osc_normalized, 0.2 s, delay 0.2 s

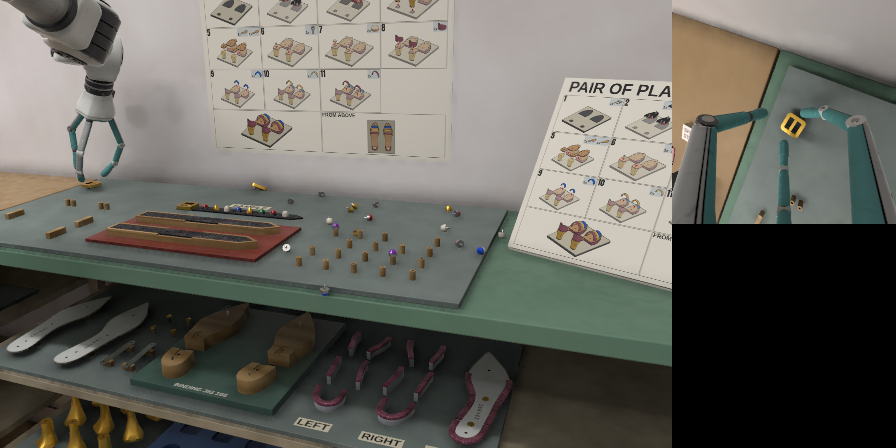R 677 240 49, 5 37 -93, -14 -92 -37, 57, tips 0 -35 200, 30 18 200, -30 18 199. Base. Camera -452 -863 361, 88 37 -30, 38 -93 -3

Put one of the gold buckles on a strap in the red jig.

[-0.004, 0.004, -0.055, 0.000, 0.000, 0.007, 0.34, 0.000, 0.000, 0.000, 0.000, 0.000, 0.000, 0.000, 0.000, 0.000, 0.000, 0.000, 0.000]
